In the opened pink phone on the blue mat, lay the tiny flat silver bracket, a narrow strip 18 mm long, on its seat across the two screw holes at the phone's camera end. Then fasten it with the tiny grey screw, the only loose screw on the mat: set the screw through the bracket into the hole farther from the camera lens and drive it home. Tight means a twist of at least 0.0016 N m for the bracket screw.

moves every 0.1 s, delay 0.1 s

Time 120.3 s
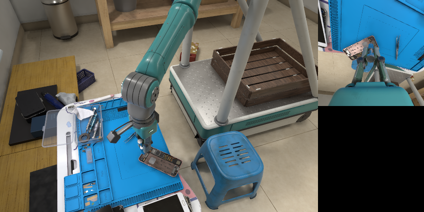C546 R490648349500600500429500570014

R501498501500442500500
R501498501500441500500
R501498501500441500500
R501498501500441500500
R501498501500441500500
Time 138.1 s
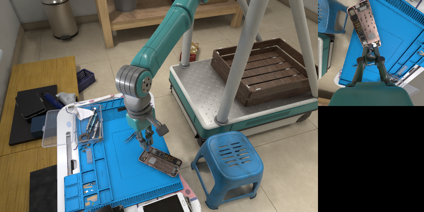C546 R491649353510599489428500430014

R500498501
hold
hold
R500498501
hold
hold
R500498501
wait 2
R500499501
hold
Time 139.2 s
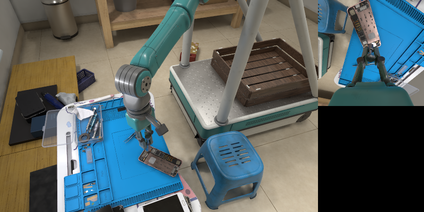C546 R491648353510599489428500430014

hold
R501498501
R501497501
R501496500500499500500
R498496498500494500500
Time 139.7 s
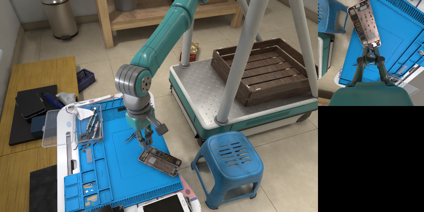C546 R491648354510599489428500430014

R495496496500489500500
R494497496500486500500
R495497496500486500500
R498499498500491500500
hold
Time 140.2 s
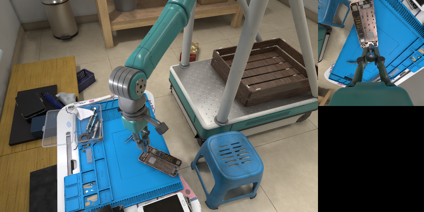C546 R488647352512599492443500418014

R500499500
hold
hold
hold
R501499501
hold
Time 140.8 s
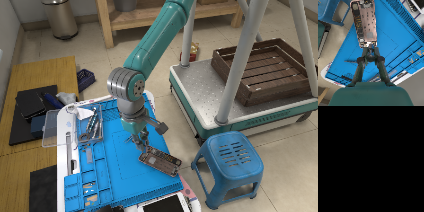C546 R488648351512599492445500416014

R501499501
R501500501
hold
hold
hold
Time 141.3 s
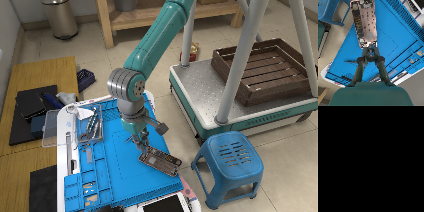C546 R488648351512599492445500416014

R501500502500501500500
R501500502500508500500
R501500502500515500500
R501500503500519500500
R501500503500520500500
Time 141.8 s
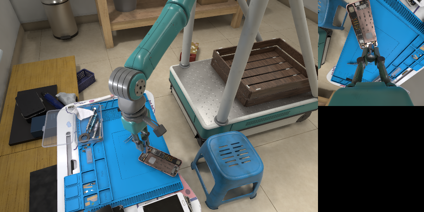C546 R488648351511599490434500425014

R502500502500520500500
R502500502500520501500
R502500502500520501500
R501500502500520500500
R501500502500520500500
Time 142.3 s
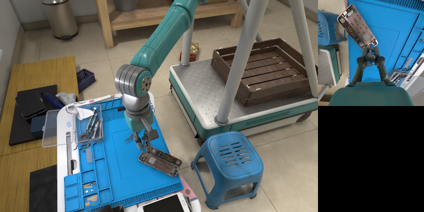C546 R489648352507599487411500455014

R502500502500520500500
R502500501500520500500
R502500501500520500500
R502500501500520500500
R502500501500520500500
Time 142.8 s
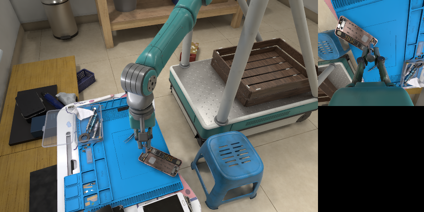C546 R489648352502599485400500490014

R502500501500519500500
R502500501500519500500
R502500501500520500500
R502500501500520500500
R502500500500520500500
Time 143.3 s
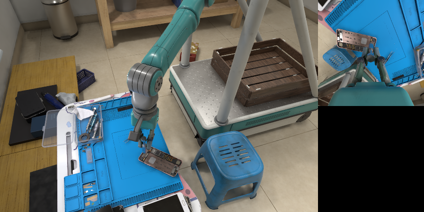C546 R490648352496599486404500527014

R501500500500520500500
R501500500499520500500
R502500500499520500500
R502500500500520501500
R502500500500520500500
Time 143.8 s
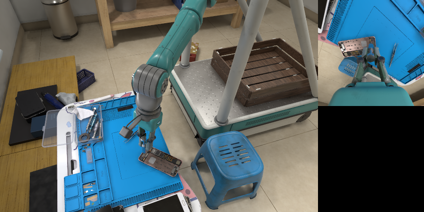C546 R491648352491599488420500560014

R501500500500520500500
R501500500500520500500
R501500500500520500500
R501500500500520500500
R501500500500520500500
